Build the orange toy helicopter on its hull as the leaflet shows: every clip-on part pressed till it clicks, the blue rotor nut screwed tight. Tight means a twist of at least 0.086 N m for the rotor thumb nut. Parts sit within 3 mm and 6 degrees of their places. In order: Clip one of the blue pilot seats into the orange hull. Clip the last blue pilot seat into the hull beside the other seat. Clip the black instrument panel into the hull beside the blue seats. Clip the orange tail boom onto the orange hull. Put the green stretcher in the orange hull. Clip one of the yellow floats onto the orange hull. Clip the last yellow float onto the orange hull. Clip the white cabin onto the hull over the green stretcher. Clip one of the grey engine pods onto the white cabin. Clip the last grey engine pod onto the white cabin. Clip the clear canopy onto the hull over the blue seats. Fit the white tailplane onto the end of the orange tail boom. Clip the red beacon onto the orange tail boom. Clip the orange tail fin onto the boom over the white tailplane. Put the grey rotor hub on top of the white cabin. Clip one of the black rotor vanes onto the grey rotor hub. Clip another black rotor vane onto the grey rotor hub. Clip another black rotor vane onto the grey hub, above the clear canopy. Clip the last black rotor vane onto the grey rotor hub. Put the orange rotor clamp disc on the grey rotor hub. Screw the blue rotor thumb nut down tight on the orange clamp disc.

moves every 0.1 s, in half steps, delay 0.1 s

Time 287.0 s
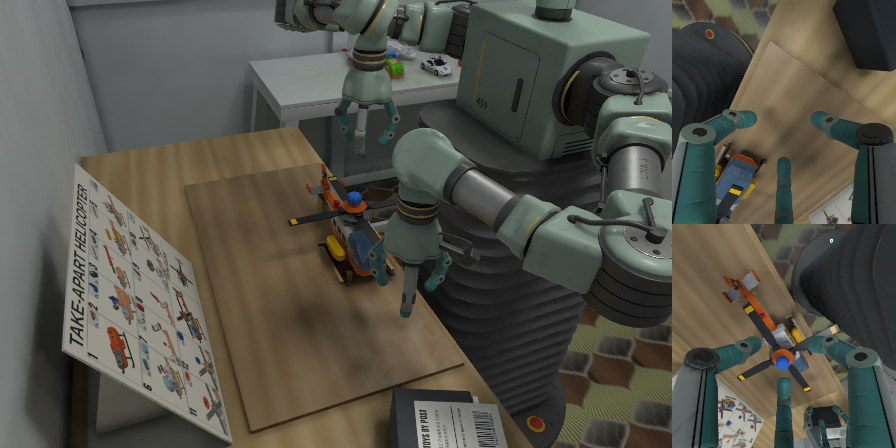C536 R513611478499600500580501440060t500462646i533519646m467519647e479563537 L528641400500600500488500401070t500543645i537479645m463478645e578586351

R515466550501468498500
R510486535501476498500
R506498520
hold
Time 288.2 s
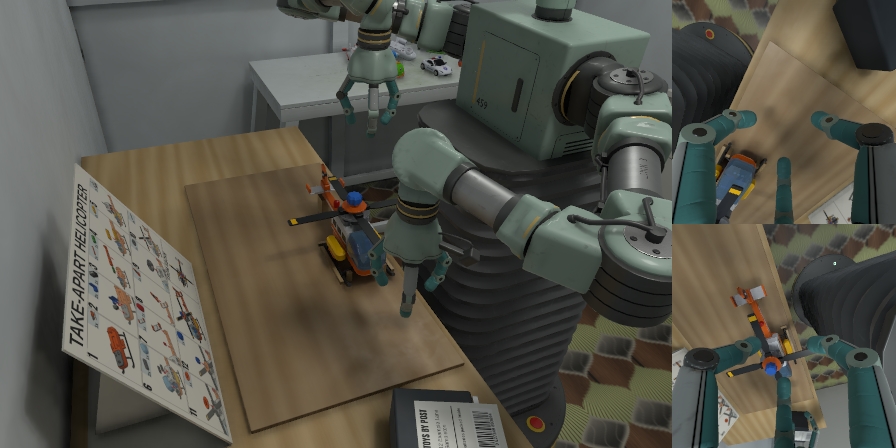C536 R515607485500600500589500454060t500462646i533519646m467519647e480560544 L528641400500600500488500401070t500543645i537479645m463478645e578586351

done
